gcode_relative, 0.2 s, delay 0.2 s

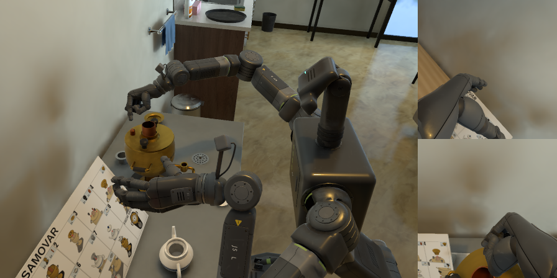R 658 -158 323, 16 68 -72, 98 -22 1, 0, tips 21 44 80, 17 48 124, 6 44 74, -10 40 66, -22 38 59. L 491 243 465, 73 -64 -24, -66 -75 -1, 96, tips 15 12 123, 21 -106 124, 4 -106 125, -13 -107 122, -28 -104 102. Base. Camera 317 711 921, 6 -80 -60, -99 -12 6

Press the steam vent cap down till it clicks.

G4 P0
